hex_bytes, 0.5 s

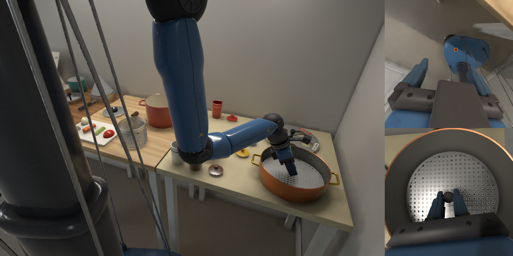R 390 580 624, 49 87 -11, -22 0 -98, 23. L -484 503 633, 0 100 0, 100 0 -5, 94. Base. Camera 627, 0 53 85, 100 -1 0

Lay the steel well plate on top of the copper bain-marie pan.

8307FE7AC800800800887800800800800800800000800800800
